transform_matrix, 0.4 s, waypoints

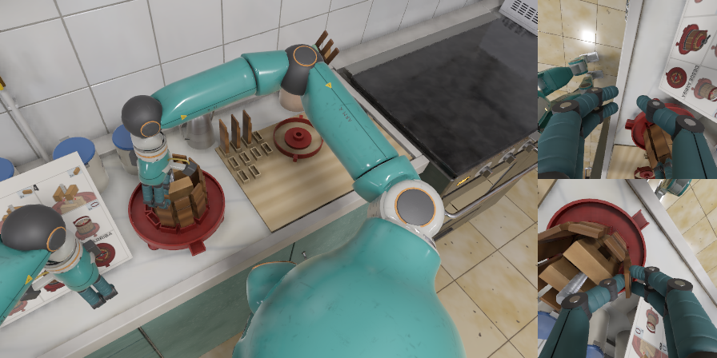R 465 -44 204, -1 4 -100, -52 85 4, 2, tips 0 -9 145, 12 10 146, -12 10 146. L 399 166 222, 2 -9 -100, 98 -19 4, 22, tips 0 20 145, 12 -19 147, -12 -19 146. Base. Camera 27 196 924, 33 -48 -81, -77 -63 6
right matrix: -0.854 -0.520 -0.012 0.465 -0.520 0.853 0.041 -0.044 -0.011 0.041 -0.999 0.204; gripper: 0.002; thumb: 0.000 -0.009 0.145; index: 0.012 0.010 0.146; middle: -0.012 0.010 0.146
left matrix: 0.190 0.981 0.022 0.399 0.978 -0.188 -0.085 0.166 -0.080 0.038 -0.996 0.222; gripper: 0.022; thumb: 0.000 0.020 0.145; index: 0.012 -0.019 0.147; middle: -0.012 -0.019 0.146
base: 0.000 0.000 0.000

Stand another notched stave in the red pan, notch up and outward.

right matrix: -0.853 -0.521 -0.011 0.465 -0.521 0.853 0.040 -0.044 -0.011 0.040 -0.999 0.198; gripper: 0.000; thumb: 0.000 0.014 0.131; index: 0.012 -0.010 0.137; middle: -0.012 -0.010 0.137
